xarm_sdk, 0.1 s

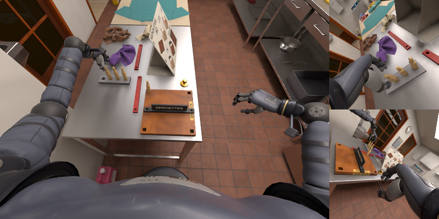R 449 -298 173, 25 33 -91, 55 73 42, 34, tips 15 22 125, 24 71 126, 6 72 125, -10 40 66, -21 39 60. L 693 404 131, -1 0 -100, -100 2 1, 38, tips 15 -20 125, 24 -73 125, 6 -74 126, -10 -40 66, -21 -39 59. Base. Head 5 60. Camera 116 6 675, 50 4 -87, 9 -100 0
right.set_servo_cartesian([448.8, -297.9, 172.6, 155.2, 0.2, 143.0])
right.set_gripper_position(304)
right.move_thumb(14.8, 22.1, 124.5)
right.move_index(23.9, 71.3, 125.7)
right.move_middle(6.4, 71.6, 125.0)
right.move_ring(-10.0, 40.2, 65.9)
right.move_little(-21.2, 38.6, 59.6)
left.set_servo_cartesian([692.5, 404.5, 131.1, 179.7, -0.2, -91.1])
left.set_gripper_position(340)
left.move_thumb(15.2, -20.1, 124.7)
left.move_index(23.6, -73.5, 125.2)
left.move_middle(6.3, -73.5, 125.7)
left.move_ring(-10.0, -39.8, 65.9)
left.move_little(-21.0, -39.5, 59.2)
base.move(0.0, 0.0, 0.0)
head.move(5.0, 60.0)

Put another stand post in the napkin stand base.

right.set_servo_cartesian([448.9, -298.0, 172.6, 155.2, 0.2, 143.0])
right.move_thumb(14.7, 22.2, 124.5)
right.move_index(23.9, 72.1, 125.3)
right.move_ring(-10.0, 40.3, 65.2)
right.move_little(-21.0, 38.7, 59.6)
left.set_servo_cartesian([692.7, 404.5, 127.0, 179.7, -0.1, -91.1])
left.set_gripper_position(310)
left.move_thumb(15.2, -24.1, 123.6)
left.move_index(23.5, -72.9, 125.2)
left.move_middle(6.3, -71.5, 124.7)
left.move_ring(-10.1, -39.9, 65.7)
left.move_little(-21.4, -39.6, 58.4)
head.move(5.1, 60.0)
